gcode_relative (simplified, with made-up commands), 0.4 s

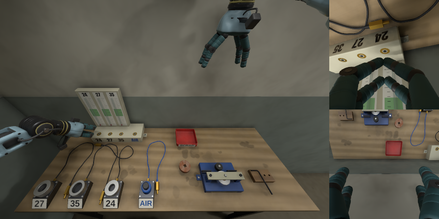R 532 -203 457, 0 0 -100, 0 100 0, 112, tips 19 -66 131, 19 66 131, -19 66 131, -19 -66 131. L 512 386 113, 56 -20 -80, 35 94 1, 0, tips 19 5 131, 19 -8 130, -19 -6 130, -19 8 130. Base. Camera 138 1 582, 75 -1 -66, -1 -100 0

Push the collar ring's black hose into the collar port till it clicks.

T2 G91 G1 X-2.3 Y-2.8 Z-1.4 A3.7 B1.1 C-3.1 S11.5
T2 M100 (thumb) 0.0 12.4 1.7
T2 M100 (index) 0.0 -11.9 1.9
T2 M100 (middle) 0.0 -10.2 1.8
T2 M100 (ring) 0.0 8.6 1.7
